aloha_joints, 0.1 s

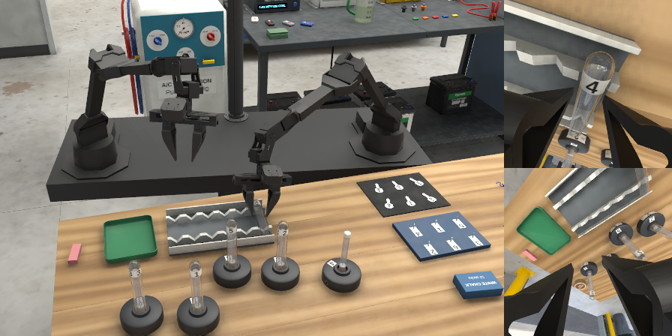R joints 41 26 46 -15 96 51, 482 -177 1099, 31 -8 -95, 24 97 0, 37. L joints 57 41 65 -18 58 70, 430 8 881, 38 -10 -92, -8 99 -14, 38. Camera 1476 -137 1713, -83 10 -55, 11 99 1
[0.987, 0.710, 1.133, -0.319, 1.014, 1.221, 0.57, 0.709, 0.462, 0.803, -0.263, 1.679, 0.895, 0.56]

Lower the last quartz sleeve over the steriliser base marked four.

[0.987, 0.713, 1.131, -0.319, 1.008, 1.221, 0.29, 0.709, 0.462, 0.803, -0.263, 1.679, 0.895, 0.56]
